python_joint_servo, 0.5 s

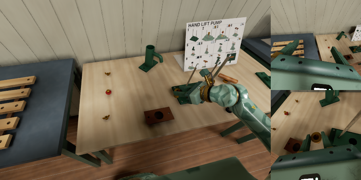R joints -8 44 4 124 -142 60 -28, 452 -299 121, 67 39 -63, 50 -87 0, 36. L joints 20 67 57 138 -125 120 -23, 348 381 510, 86 -23 -45, -30 -95 -9, 110. Torso joints 316. Base. Head -12 52. Camera 148 -16 584, 60 -13 -79, -21 -98 0
right.servo_j([-0.138, 0.775, 0.078, 2.166, -2.478, 1.051, -0.481])
right.gripper.move(0.036)
left.servo_j([0.355, 1.177, 0.997, 2.407, -2.186, 2.094, -0.396])
left.gripper.move(0.110)
torso.move(0.316)
base.move(0.000, 0.000, 0.000)
head.move(-0.211, 0.908)

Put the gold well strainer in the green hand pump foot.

right.servo_j([-0.371, 0.799, 0.437, 2.082, -2.292, 0.996, -0.551])
right.gripper.move(0.000)
left.servo_j([0.358, 1.182, 0.996, 2.404, -2.184, 2.094, -0.393])
torso.move(0.314)
